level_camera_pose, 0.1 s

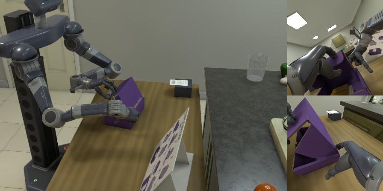R -94 942 1379, -26 87 43, 85 0 52, 96, tips 15 -12 123, 23 106 124, 6 106 126, -10 40 66, -21 39 60. L -175 833 1463, 76 55 -36, -52 83 17, 47, tips 15 -16 124, 24 -77 125, 7 -79 125, -10 -40 66, -21 -40 59. Base. Camera 1008, 0 50 87, 100 0 0
R476735595474587543585500552096t500500500i500500500m500500500r500500500l500500500 L456708616576555464448583517047t500500500i500500500m500500500r500500500l500500500 B500500500

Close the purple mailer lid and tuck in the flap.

R477735595474587543585500552096t500500501 L452713617572562468441578519044t500500499i500499500m499506500
